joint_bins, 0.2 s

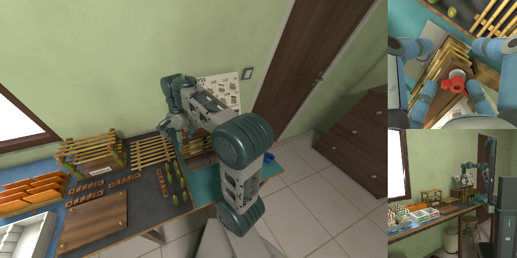R joints -45 -15 9 87 0 84 26, 359 435 239, 0 0 -100, 83 56 0, 73, tips 0 -48 158, 48 0 157, 0 44 157, -47 0 158. Torso joints 594. Base. Head 25 45. Camera 14 199 706, 64 30 -71, 42 -91 0

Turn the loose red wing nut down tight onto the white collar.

136 129 122 136 128 126 119 121 128 128 128 128 128 128 128 130 129 128 128 128 128 128 128 128 128 128
